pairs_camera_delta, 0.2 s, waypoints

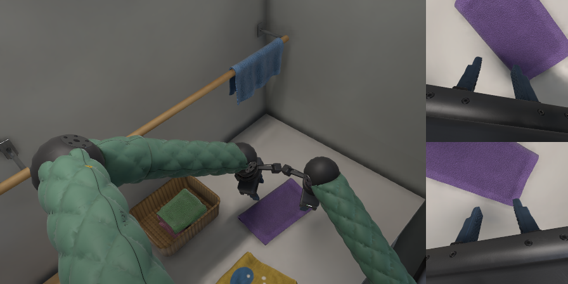R 285 174 1116, 4 45 89, 29 -86 42, 52. L 144 150 1162, 32 51 80, -29 86 -43, 50. Base. Camera 1037, -10 -71 -70

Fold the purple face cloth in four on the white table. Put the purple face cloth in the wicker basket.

R: position x=-9 y=+4 z=-1 rotation rx=-1.5 ry=+3.0 rz=+7.3 grip=+2 | L: position x=+8 y=-4 z=+7 rotation rx=-3.3 ry=+5.0 rz=+6.1 | base forward=+0 left=+0 turn_left=+0.0
